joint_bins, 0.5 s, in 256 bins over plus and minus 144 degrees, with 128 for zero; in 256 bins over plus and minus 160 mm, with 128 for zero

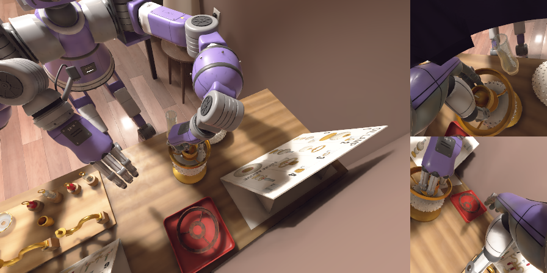R joints 134 49 -78 123 -106 84 -120, 499 -107 233, 0 0 -100, 97 24 0, 96, tips 15 -33 109, 22 127 109, 4 127 111, -12 128 107. L joints 131 20 -91 58 122 -100 -101, 566 83 164, 14 10 -99, 78 60 17, 43, tips 15 -18 124, 24 -75 125, 6 -76 125, -10 -42 56. Torso joints 309. Camera 778 -81 672, -36 38 -85, 65 76 7

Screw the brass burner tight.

128 128 128 128 128 128 128 255 128 128 128 128 128 128 128 128 128 128 128 128 128 123 129 123 123 119 107 74 128 128 128 128 128 128 128 128 128 128 128 128 128
